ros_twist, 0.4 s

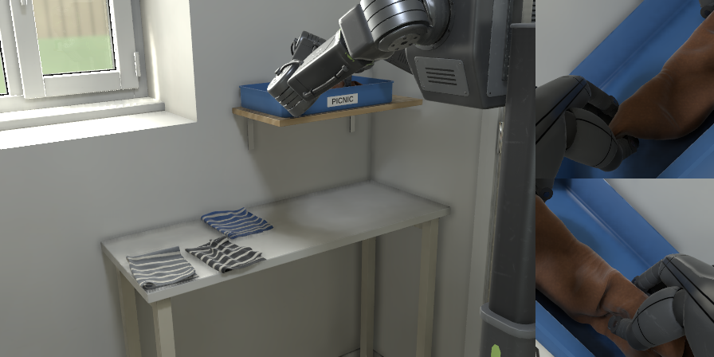R 689 -129 1162, 15 10 -98, 96 20 17, 1, tips 14 34 103, 18 48 105, 3 47 104, -11 44 103, -23 45 92. L 685 14 1161, 16 -9 -98, -98 13 -17, 0, tips 14 -37 101, 18 -49 105, 3 -49 104, -11 -45 102, -23 -47 92. Base. Camera -695 891 1420, 84 -47 -29, -49 -87 -3

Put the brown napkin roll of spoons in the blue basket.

right_twist: {linear: {x: 0.005, y: 0.000, z: 0.001}, angular: {x: 0.00, y: 0.00, z: 0.00}}
right_gripper: {position: 0.012}
right_thumb: {thumb_x: -0.003, thumb_y: -0.047, thumb_z: 0.018}
right_index: {index_x: 0.002, index_y: 0.035, index_z: 0.011}
right_middle: {middle_x: 0.000, middle_y: 0.015, middle_z: 0.005}
right_ring: {ring_x: 0.001, ring_y: 0.023, ring_z: 0.001}
right_little: {little_x: -0.005, little_y: 0.022, little_z: 0.000}
left_twist: {linear: {x: 0.005, y: -0.002, z: 0.000}, angular: {x: 0.00, y: 0.00, z: 0.00}}
left_gripper: {position: 0.015}
left_thumb: {thumb_x: -0.004, thumb_y: 0.048, thumb_z: 0.016}
left_index: {index_x: 0.000, index_y: -0.030, index_z: 0.010}
left_middle: {middle_x: 0.000, middle_y: -0.015, middle_z: 0.004}
left_ring: {ring_x: 0.000, ring_y: -0.021, ring_z: 0.000}
left_little: {little_x: 0.002, little_y: -0.016, little_z: 0.000}
cmd_vel: {linear: {x: 0.000, y: 0.000}, angular: {z: 0.000}}
